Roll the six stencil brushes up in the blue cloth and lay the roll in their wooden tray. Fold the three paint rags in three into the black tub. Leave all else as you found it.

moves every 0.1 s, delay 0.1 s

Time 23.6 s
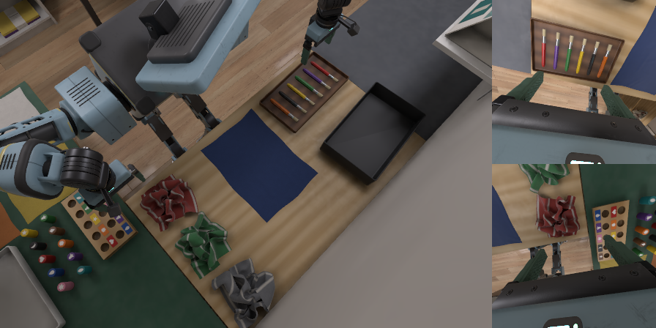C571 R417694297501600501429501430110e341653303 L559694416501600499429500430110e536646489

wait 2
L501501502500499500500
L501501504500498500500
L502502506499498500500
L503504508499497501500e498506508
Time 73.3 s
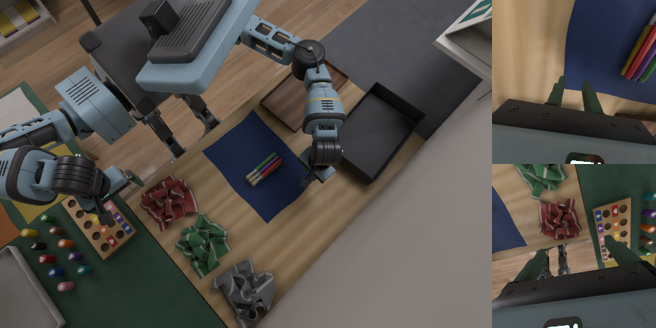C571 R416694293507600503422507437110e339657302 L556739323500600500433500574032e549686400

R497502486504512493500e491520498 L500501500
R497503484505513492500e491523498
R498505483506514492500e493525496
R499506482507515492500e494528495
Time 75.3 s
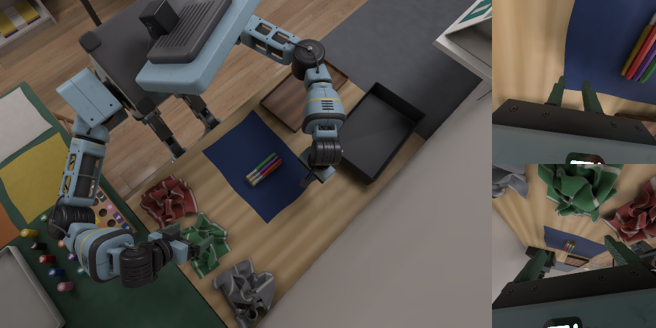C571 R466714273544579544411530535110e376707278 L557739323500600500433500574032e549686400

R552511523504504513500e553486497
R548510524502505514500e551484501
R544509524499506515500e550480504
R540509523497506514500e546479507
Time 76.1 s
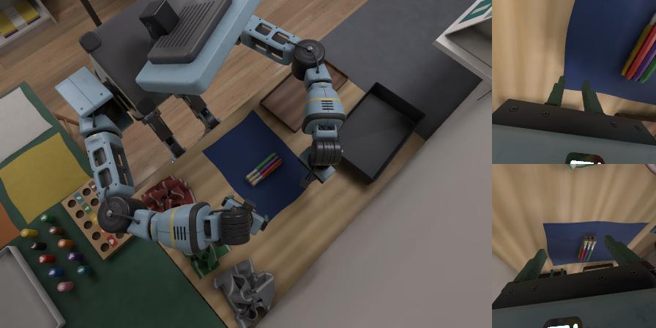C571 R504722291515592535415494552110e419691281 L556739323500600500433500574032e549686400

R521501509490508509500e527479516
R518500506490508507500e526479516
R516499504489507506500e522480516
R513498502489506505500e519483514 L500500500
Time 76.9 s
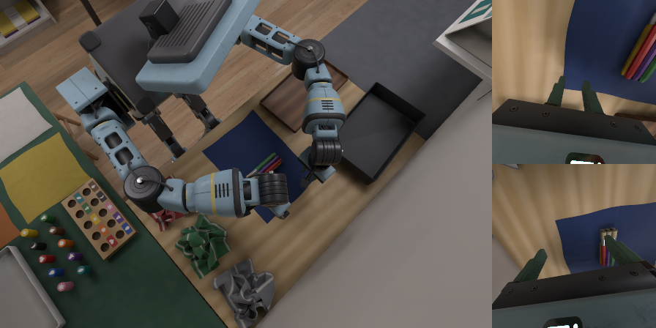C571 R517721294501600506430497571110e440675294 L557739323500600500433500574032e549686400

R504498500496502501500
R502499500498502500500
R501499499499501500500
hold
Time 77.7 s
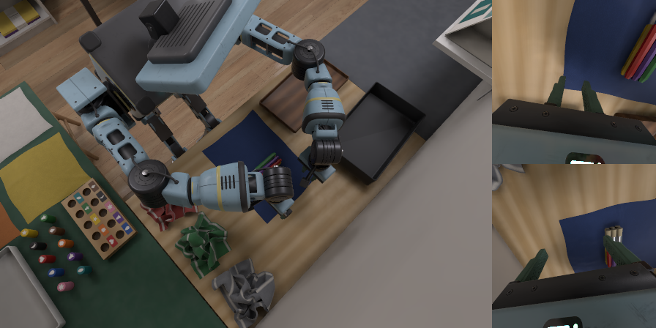C571 R519722294500600500433500574099e443673297 L556739323500600500433500574032e549686400

R507530500500500500460
R507532499500500500460
R507530499500500500469
R505524500
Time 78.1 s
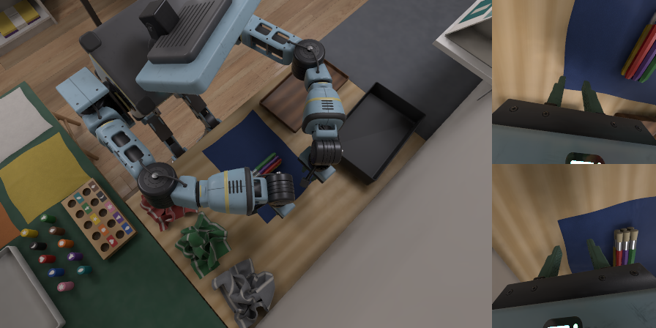C571 R522735294500600500433500574041e445680297 L557739323500600500433500574032e549686400

R504517500
R502508500
hold
hold
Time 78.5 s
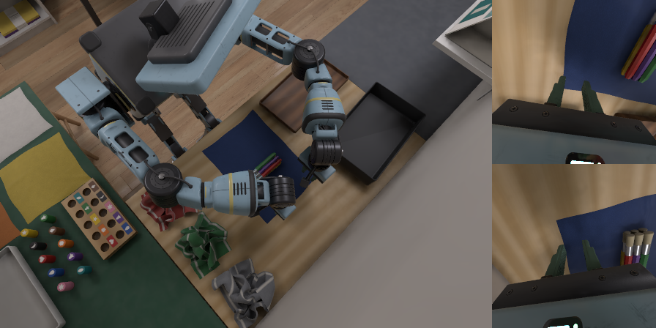C571 R523741294499600500433500574032e447684299 L557739323500600500433500574032e549686400

hold
R500503500 L500504500
R500507500 L499509501
R500511500 L499514501
R500512500 L499516501
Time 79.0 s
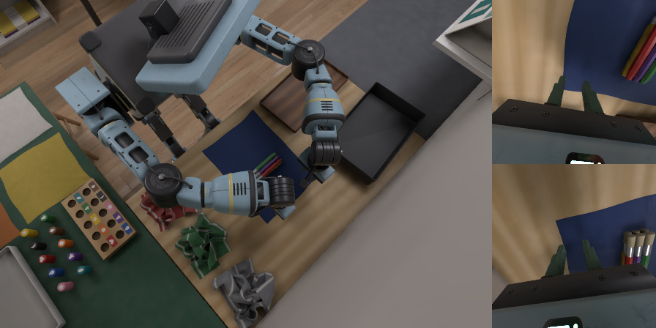C571 R523743294500600500433500574032e447685298 L556741323500600500433500574032e549687400

R500513500 L499518502
R500514500 L499517501
R500511500 L500514500
R500507500 L500509500
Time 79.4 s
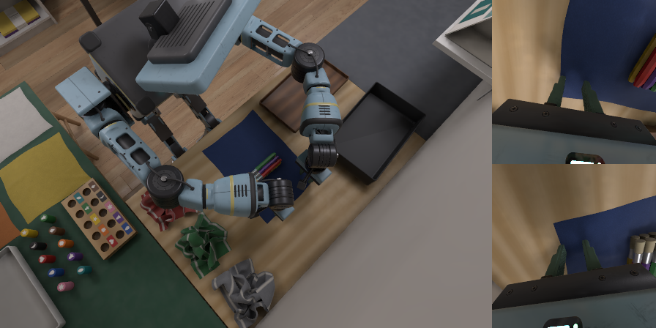C571 R523749294500600500433500574032e448688298 L556748324500600500433500574032e549691401

R500505500 L500505500
R500505500
hold
hold
R500504500 L500504500
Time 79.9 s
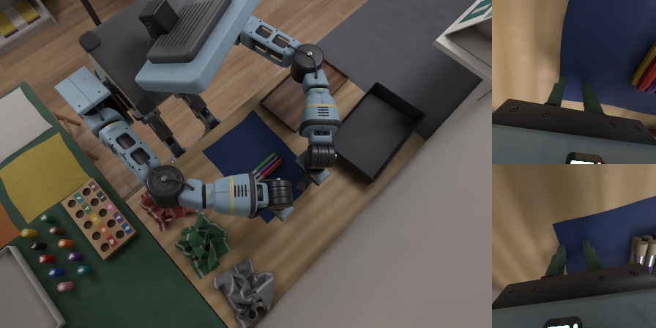C571 R523749294500600499433501574032e448688298 L556749324501600499432501574032e549692401

R500502500 L500503500
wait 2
R500502500501500500497 L500503500501500501497
Le499498499
R500502500500500500497 L500503501500500501497
hold
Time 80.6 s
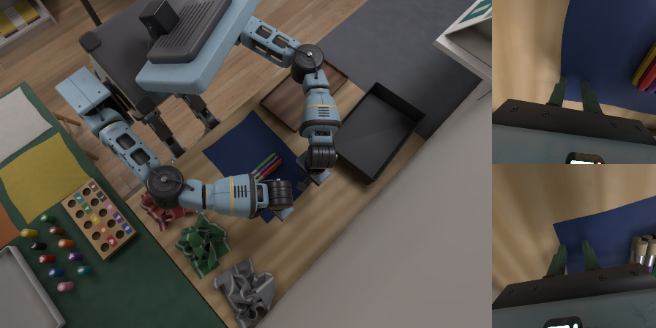C571 R524749294500600500433500574029e447688298 L556749324500600500432500574029e549691400

R499502500500500501497 L500503501501500500497
hold
R500502500500499500497 L500503501501500501497
hold
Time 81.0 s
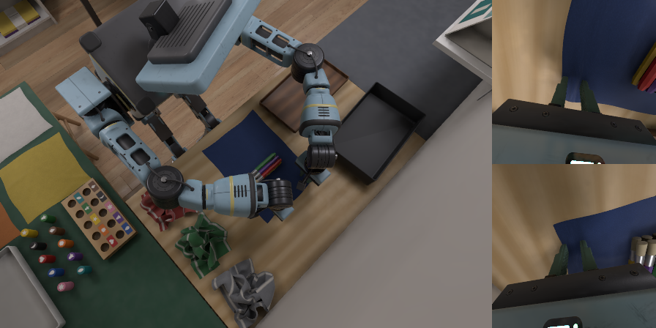C571 R523749294500600500433500574023e447688298 L556749324501600500432501574024e549691400

R500502500501500501497 L499503500500500501497
hold
R500502500500500500497 L500503501501500500497
hold
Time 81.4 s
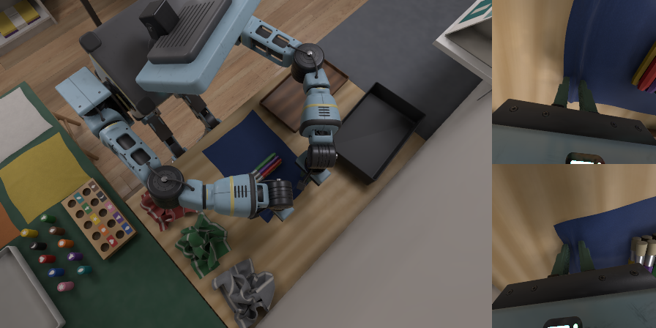C571 R524749294500600500433500574018e448688298 L556749324500600499432501574018e549691401

R499502500500500500497 L500503501501500501497
hold
R500502500500500501497 L500503500500500500497
hold
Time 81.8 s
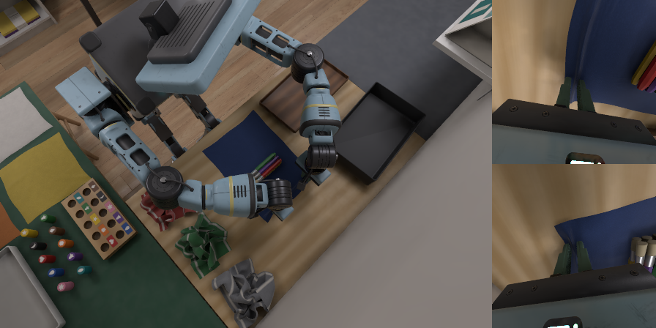C571 R523749294501600500433501574012e447688298 L556749324500600500432500574013e549691400

R500502500500500500497 L500503501501500501497
hold
R499502500501500501497 L500503500500500500497
hold
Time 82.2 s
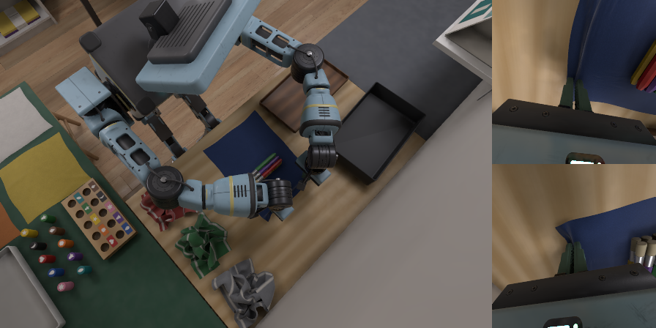C571 R524749294501600500433501574003e447688298 L556749324500600500432500574006e549691400

R500502500
R500502500500500500500
hold
R500502500500500500507 L500503500501500501507
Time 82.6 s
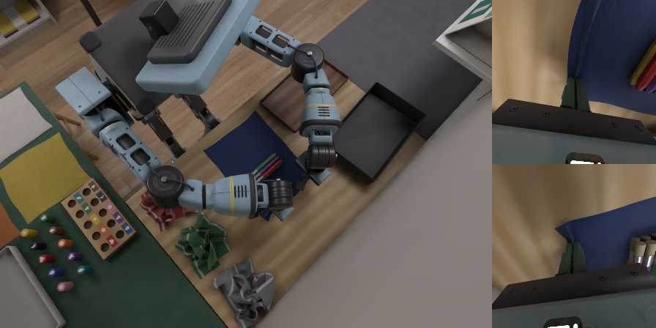C571 R523749294500600500433500574001e447688298 L556749324500600499432501574002e549691401

hold
L500503500500500500500
hold
hold
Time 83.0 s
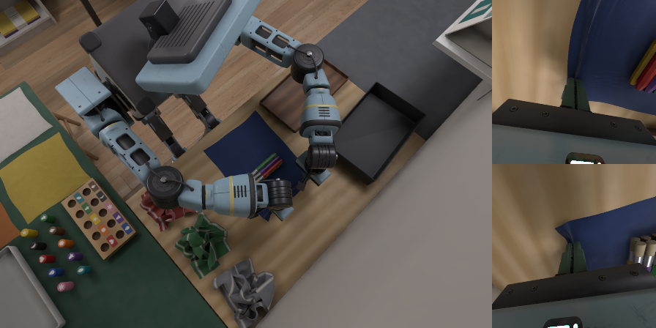C571 R523749294500600500433500574002e447688298 L556749324500600500432500574002e549691400

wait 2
R499497500499500500490 L499498501500500500490
R498492501499500499500 L499492502499500499500
R497485502498500498500 L498485503498500498500
R496480504497500498500 L496480504497500498500
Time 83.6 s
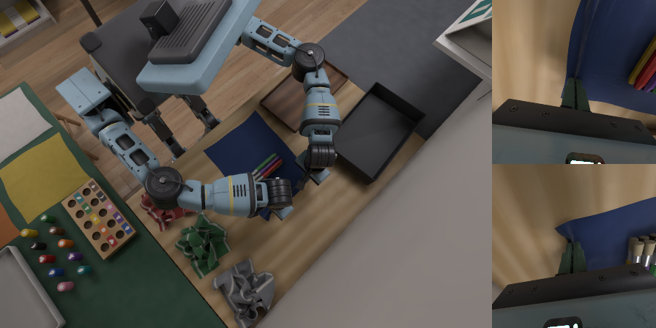C571 R523749294501600499433501574001e446687297 L556749324501600500432501574002e550691401

R495479505497500497500e491482494 L495479505497500497500
R495480505497500497500 L495480506497500497500
R494482506497500497500 L494482507497500497500
R492484508497500497500 L493483509497500497500
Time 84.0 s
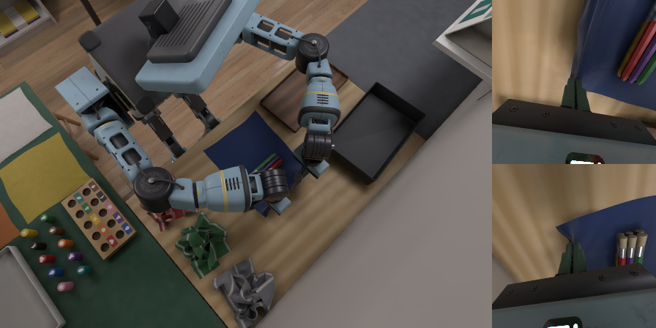C571 R521739296505600494433508574001e442680294 L554739326505600494433508574002e553685406

R491483509496500496500 L492483510496500497500
R491484510496500496500 L491485510496500497500
R490486511496500496500 L490487511496500496500e505488514
R489488512496500497500 L489489512496500496500
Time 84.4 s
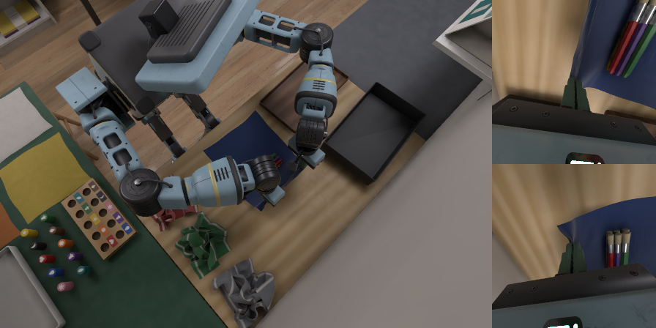C571 R517732300511599489434516573001e437674291 L550732330510599488433515573002e556682413

R488489512496500497500 L488489513496500496500
R488492513496500496500 L488492514497500497500
R488494514496500496500 L488494514496500497500
R487496515496500496500 L487496515496500496500
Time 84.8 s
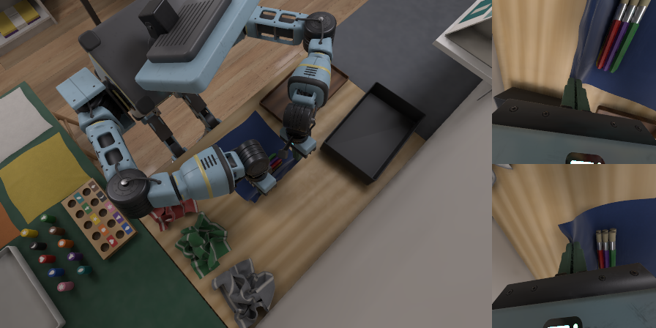C571 R512728306516597483435524572001e431670289 L545728336516597483434524572002e558678419

R487499514496500496500 L487499515496500496500
R487502514496500496500e492491499 L487502515496500496500
R487504514496500496500e495492500 L487504514496500496500e502498513
R487505514495500497500 L487505514496500496500
